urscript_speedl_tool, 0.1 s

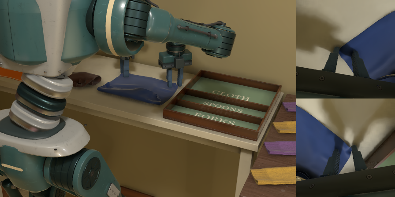R 103 705 1464, 1 100 -1, 94 -1 33, 28. L -83 705 1561, 0 100 -1, 32 -1 -95, 30. Base. Camera 719, 0 46 89, 100 -1 0

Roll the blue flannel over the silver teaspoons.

speedl(in_tool([0.010, -0.016, 0.000, 0.00, 0.00, 0.00]), a=5) # right
rq_move(197) # right
speedl(in_tool([0.001, 0.013, 0.000, 0.00, 0.00, 0.00]), a=5) # left
rq_move(193) # left
set_base([0.000, 0.000, 0.00])
